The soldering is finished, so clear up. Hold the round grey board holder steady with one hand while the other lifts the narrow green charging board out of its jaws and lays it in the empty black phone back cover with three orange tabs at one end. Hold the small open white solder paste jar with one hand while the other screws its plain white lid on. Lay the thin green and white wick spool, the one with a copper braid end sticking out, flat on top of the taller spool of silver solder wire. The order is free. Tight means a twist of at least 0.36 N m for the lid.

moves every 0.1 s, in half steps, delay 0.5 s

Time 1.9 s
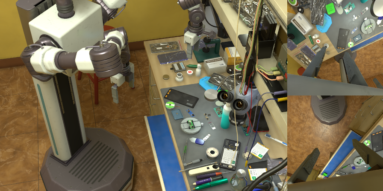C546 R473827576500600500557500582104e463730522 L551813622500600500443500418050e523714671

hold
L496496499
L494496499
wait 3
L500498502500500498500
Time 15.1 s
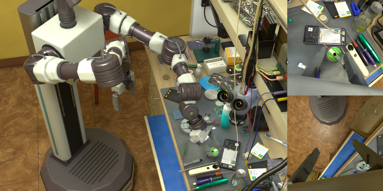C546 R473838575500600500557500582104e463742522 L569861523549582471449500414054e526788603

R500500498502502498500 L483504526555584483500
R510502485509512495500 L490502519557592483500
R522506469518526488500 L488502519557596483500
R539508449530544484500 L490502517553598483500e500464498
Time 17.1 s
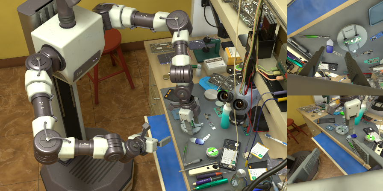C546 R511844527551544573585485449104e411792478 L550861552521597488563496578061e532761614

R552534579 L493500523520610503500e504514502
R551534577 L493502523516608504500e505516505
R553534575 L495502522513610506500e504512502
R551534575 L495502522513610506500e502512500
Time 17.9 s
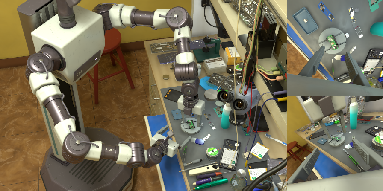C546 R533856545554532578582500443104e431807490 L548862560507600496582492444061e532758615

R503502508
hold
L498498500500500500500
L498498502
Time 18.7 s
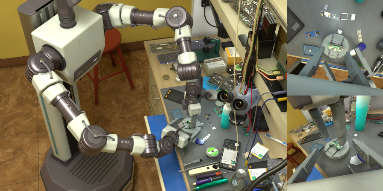C546 R544863560554532577582500442104e444813503 L547863565500600500517500401061e532757615

hold
R496496501
hold
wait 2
R503506508
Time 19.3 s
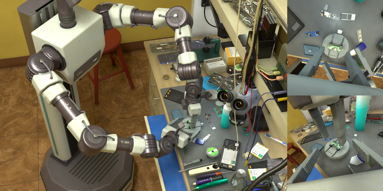C546 R544863560554532577582500442104e444813503 L547863565500600500517500401061e532757616

R510514515
R517522524500502500500
R520524529 L498500502
R517522524 L498508502
R510512515 L500518502
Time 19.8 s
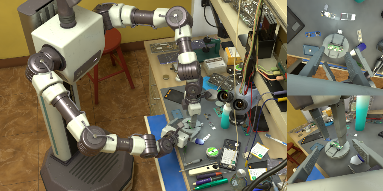C546 R544863560555532577582500442104e444813502 L547863565500600500517500401061e532757616

R503506506 L502528500
R498500502498500500476 L500530500
R498498500 L498522500
L498514502
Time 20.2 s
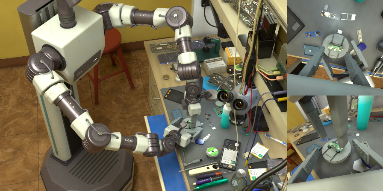C546 R548868565555532577581500442104e447816507 L547863565500600500517500401061e532757616

L498506502500500498500
hold
hold
hold
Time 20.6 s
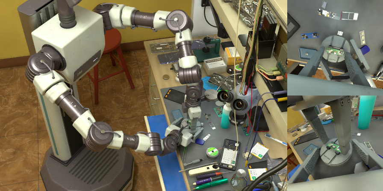C546 R549869567555533577581500442098e449817510 L547869565500600500517500401061e532761615

R498502502 L498498502500500500479
R498504502
R498506502
hold
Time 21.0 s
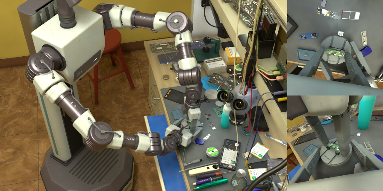C546 R549869567555533577581500442093e449816510 L547870565500600500517500401061e532762614

L500498502
hold
L500496502
L500492502
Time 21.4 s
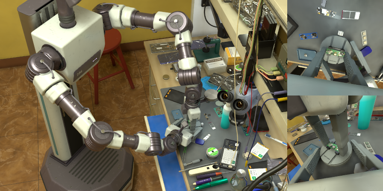C546 R549869567555533577581500442093e450816510 L547870565500600500517500401052e532762614

L500486502
L500480502
L498470500
L496464499
L494460497
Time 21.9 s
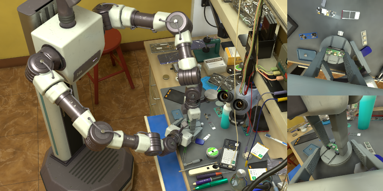C546 R549869567555532577581500442093e450817510 L547870565500600500517500401051e532763614

L496462498
hold
hold
hold
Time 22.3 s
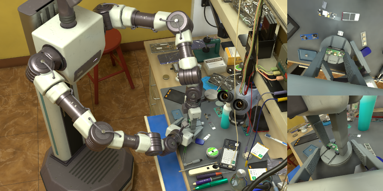C546 R549868567555531578582499442093e449817510 L548869565500600501517501402051e532761615

hold
R496502499500500502511 L495498526500486500500
R496498499 L491498555500470500500
L484498591500452500500
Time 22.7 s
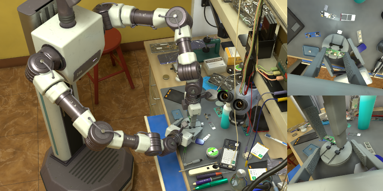C546 R549869567555532577581500442093e450817511 L547863565500600500517500401051e532758615

R498492502 L481498615500438500500
R491486495 L478496624500430500500
R482476482 L478498626500428500500e518520623
R472464464 L476500624500426500500e510528626
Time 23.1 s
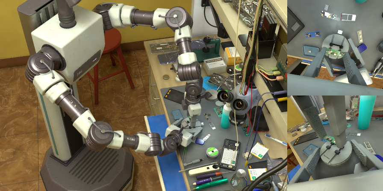C546 R549870566555532577581500442096e450817511 L547863566500600501520500402051e533758617

R465452461500502498460 L479506616500430500500e501526617
R462446501500508500460 L486518581502454500500
R463448554500514500460 L491526537
R470456593500516500460 L495520509
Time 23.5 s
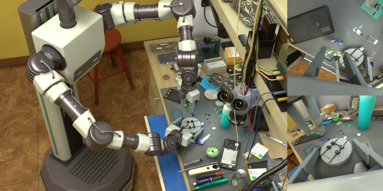C546 R548869566555533577581500442104e449816509 L544863588500600500558500418051e538757638

R476464608500518500500 L498506502500500500500
R477468614500520498500
R478470612500520498500
R482472592502516500500 L498498500
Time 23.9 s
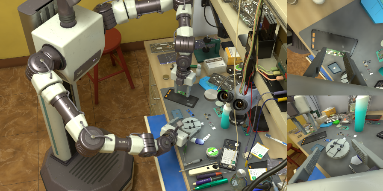C546 R542860561557533575580500440094e441813500 L540865610500600500588499452051e539762662

R488480563502512500500
R492490533
hold
hold
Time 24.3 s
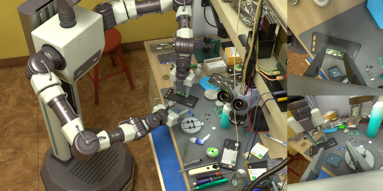C546 R537852582566533567571500430059e437819501 L540868611500600500588500453051e539764662

hold
hold
hold
R498500498
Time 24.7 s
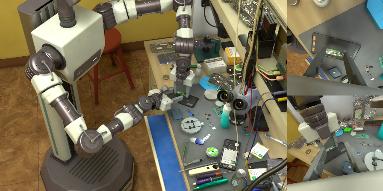C546 R535848597572533561565500424054e439824507 L540868611500600500588500453051e539764662

hold
hold
hold
L498508500
L498518502
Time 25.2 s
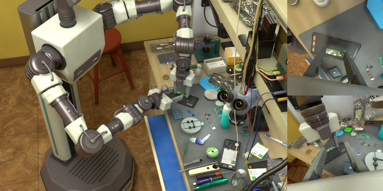C546 R535848597572533561565500424054e439824507 L540868611500600500588500453051e539764662

L496524503500502500500
L496520501
L498516500e502524500
L498510500e501524504
L498504500
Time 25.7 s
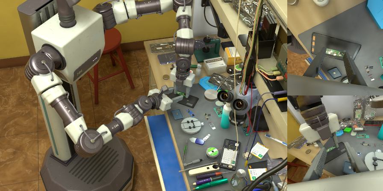C546 R535849597572533561565500424054e439824507 L540869611500600500588500453051e539764662

hold
hold
hold
L498498500498500500510
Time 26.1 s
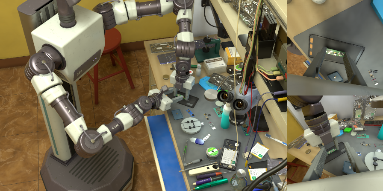C546 R535849597572533561565500424054e439824507 L540873612500600500588500452051e540768662

L498496500498500500509
hold
hold
L498490500
L498478502
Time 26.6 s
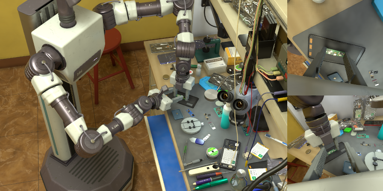C546 R535849597572533561565500424054e439824507 L540874612500600500588500452051e540770662

L496454503
L491438509500494500486
L490448515502460500500
L487472521502424500500
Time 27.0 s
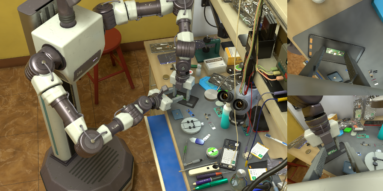C546 R535849597572533561565500424054e439824507 L540873612500600499588500452060e539769663

L487490523500402500500
L487494526500392500500e495502526
L484496528500388500500e494502528
L484496530500390500500e493504525
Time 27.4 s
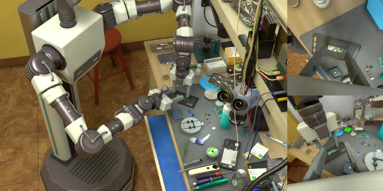C546 R535849597572532561565500424054e439824507 L539864613500600499590500456057e538764667

L484498530500390500500e492508527
R498498500 L484498530500390500500e492508531
L484498530500390500500e490508527
L482500532500390500500e490508529
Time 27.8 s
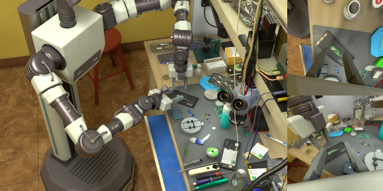C546 R535849597572533561565500424054e439824507 L537862617500600500599500515046e537765671

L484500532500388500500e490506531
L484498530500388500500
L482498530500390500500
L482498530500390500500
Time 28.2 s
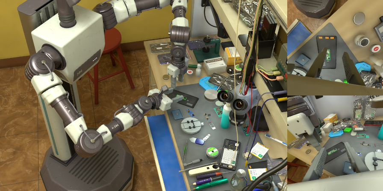C546 R535849597572533561565500424054e439824507 L535862624500600499560500580046e535766678

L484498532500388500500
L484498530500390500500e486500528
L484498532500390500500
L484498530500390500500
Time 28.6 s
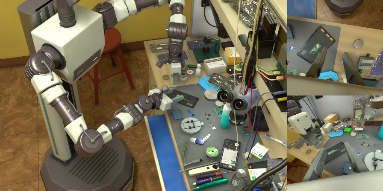C546 R535848597572533561565500424054e439824507 L532862630500600500485500599046e533767685

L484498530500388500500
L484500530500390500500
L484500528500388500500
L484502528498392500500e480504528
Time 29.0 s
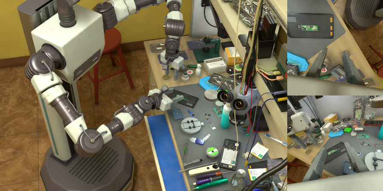C546 R535849597572533561565500424054e439824507 L529862637500600500419500559046e530768691

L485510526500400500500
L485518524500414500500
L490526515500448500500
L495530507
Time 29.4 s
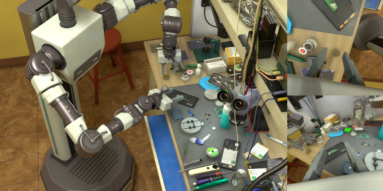C546 R535849597572533561565500424054e439824507 L526862643500600500401500484046e526770698

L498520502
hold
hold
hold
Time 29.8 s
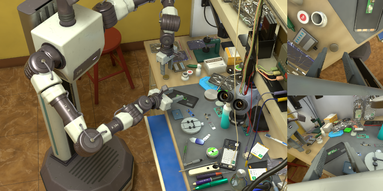C546 R535849597572533561565500424054e439824507 L523865649500600500439500421046e522772704

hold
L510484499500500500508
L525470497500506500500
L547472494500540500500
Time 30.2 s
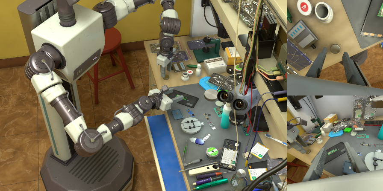C546 R535849597572533561565500424054e439824507 L523868649500600500442500419046e522773703

L568482491500580500500
L580490490500606500500
L578494490500610500500
L564498492500594500500e518490470
L545498494500568498500
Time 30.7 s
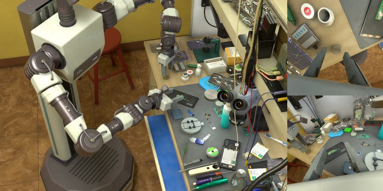C546 R535849597572533561565500424054e439824507 L526865649500600500439500421054e522772704

L525496497500538498500
hold
hold
L496498499500500498500
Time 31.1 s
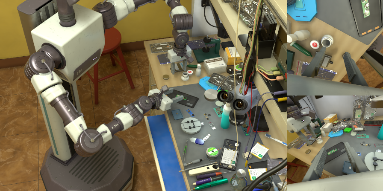C546 R535849597572533561565500424054e439824507 L541863648499600499404499472054e524771701

hold
hold
L498510500
L498524500
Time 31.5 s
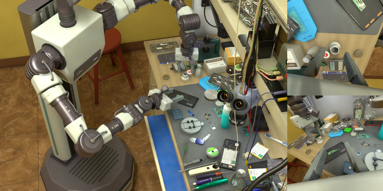C546 R535849597572533561565500424054e439824507 L547863647499600499400499504054e526770698

L498538500502500500500
L498544500
L498536500
L498524500
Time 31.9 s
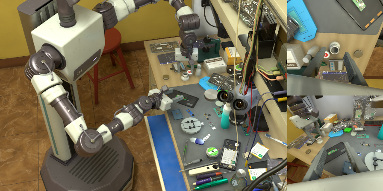C546 R535849597572533561565500424054e439824507 L547863647500600500400500504054e526770698

hold
hold
L498498500
hold
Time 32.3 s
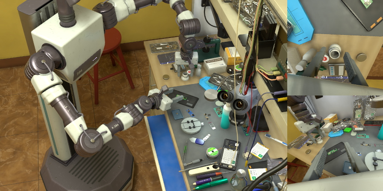C546 R535849597572533561565500424054e439824507 L547871647500600500400500504054e527773696

hold
L496498499500502500479
hold
hold
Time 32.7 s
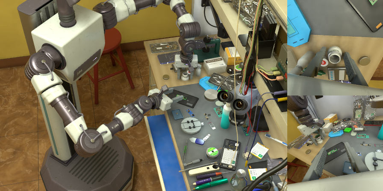C546 R535849597572533561565500424054e439824507 L547874647500600500400500504054e528774695

hold
hold
hold
L498494500500500500494
L498490500
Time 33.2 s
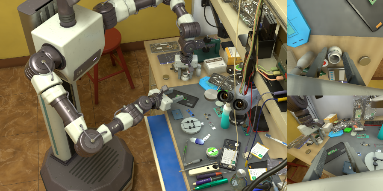C546 R535849597572533561565500424054e439824507 L547874647500600500400500505042e528774695

L486488498
L466490496
L457494492
L457500492
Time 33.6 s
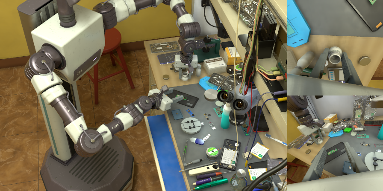C546 R535849597572533561565500424054e439824507 L547874647500600500400500505037e528774695

L469506494
L484508498
hold
L498500500
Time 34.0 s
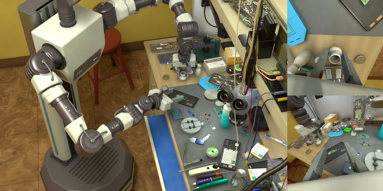C546 R535849597572533561565500424054e439824507 L543873646500600500400500505037e527774696

hold
hold
hold
hold
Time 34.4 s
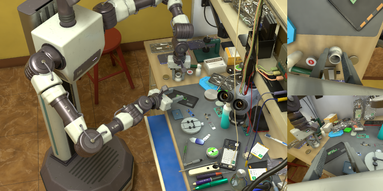C546 R535849597572533561565500424054e439824507 L538874645500600500400500505037e527774696

hold
L496498498
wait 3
L498498500500500498513
hold
hold
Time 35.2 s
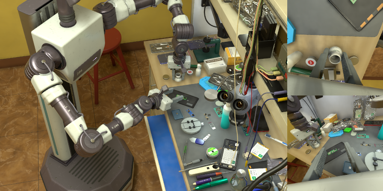C546 R535849597572533561565500424054e439824507 L538874645499600500400499505037e527775696

hold
L498494500
L498480500
L496464499500496500500
L488450502500484500500e493478507
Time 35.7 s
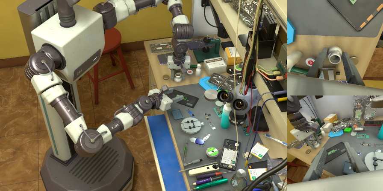C546 R535849597572533561565500424054e439824507 L538874645500600500400500505050e527775696

L479446505500464500500
L461462509500430500500
L444486515500400500496
L439502516500384500500
